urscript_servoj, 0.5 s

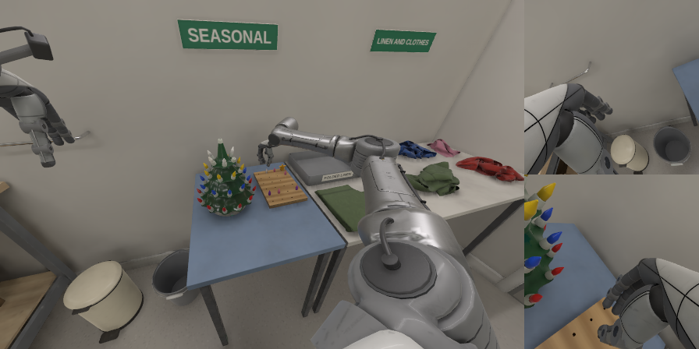R joints 57 77 -55 81 80 -51 16, 738 -544 152, 1 0 -100, 100 7 1, 23, tips 15 31 134, 25 70 135, 6 70 135, -11 44 71. L joints 105 51 -59 87 -101 95 -123, 629 72 443, 0 0 -100, -100 0 0, 104, tips 9 10 133, 25 -112 135, 6 -113 135, -11 -113 131. Torso joints 671. Base. Head -37 33. Camera 127 -56 590, 66 -51 -55, -61 -80 0
servoj([0.9890, 1.3368, -0.9685, 1.4211, 1.3912, -0.8822, 0.2848]) # right
rq_move(199) # right
set_thumb([0.015, 0.031, 0.134]) # right
set_index([0.025, 0.070, 0.135]) # right
set_middle([0.006, 0.070, 0.135]) # right
set_ring([-0.011, 0.044, 0.071]) # right
servoj([1.8299, 0.8921, -1.0278, 1.5102, -1.7708, 1.6666, -2.1517]) # left
rq_move(0) # left
set_thumb([0.009, 0.010, 0.133]) # left
set_index([0.025, -0.112, 0.135]) # left
set_middle([0.006, -0.113, 0.135]) # left
set_ring([-0.011, -0.113, 0.131]) # left
set_torso([0.671])
set_base([0.000, 0.000, 0.0000])
set_head([-0.6516, 0.5750])

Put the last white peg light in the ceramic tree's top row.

servoj([1.0837, 1.0723, -1.0306, 0.9147, 1.2364, -0.8838, 0.4235]) # right
rq_move(198) # right
set_thumb([0.015, 0.031, 0.135]) # right
servoj([1.8299, 0.8928, -1.0273, 1.5108, -1.7697, 1.6672, -2.1515]) # left
set_base([0.000, 0.000, 0.0003])
